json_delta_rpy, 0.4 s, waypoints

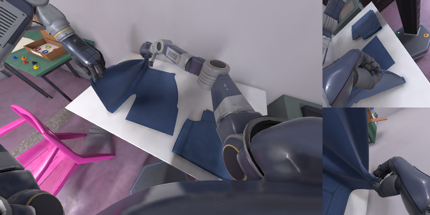R 823 -105 900, 55 -9 -83, 58 75 31, 0, tips 16 43 123, 24 58 126, 4 58 126, -13 51 121, -27 52 110. L 503 153 1040, 10 14 -98, 60 78 17, 0, tips 17 -44 122, 23 -57 125, 4 -53 124, -12 -51 122, -27 -53 109. Base. Head -15 56. Camera 104 -18 1329, 54 -15 -83, -26 -97 0

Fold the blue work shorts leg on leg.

{"right": {"position": {"x": -2.0, "y": -1.8, "z": 0.8}, "thumb": {"thumb_x": 2.7, "thumb_y": 24.7, "thumb_z": -12.2}, "index": {"index_x": -3.9, "index_y": -17.3, "index_z": -7.4}, "middle": {"middle_x": 0.3, "middle_y": -9.4, "middle_z": -4.1}, "ring": {"ring_x": 0.0, "ring_y": 0.7, "ring_z": -0.1}, "little": {"little_x": 0.1, "little_y": 0.0, "little_z": 0.0}}, "left": {"position": {"x": -3.8, "y": -3.8, "z": 7.8}, "thumb": {"thumb_x": 1.3, "thumb_y": -22.6, "thumb_z": -11.9}, "index": {"index_x": -3.1, "index_y": 16.6, "index_z": -7.3}, "middle": {"middle_x": 0.5, "middle_y": 4.3, "middle_z": -2.5}, "ring": {"ring_x": 0.0, "ring_y": 0.2, "ring_z": -0.1}, "little": {"little_x": 0.1, "little_y": -0.5, "little_z": 0.0}}}
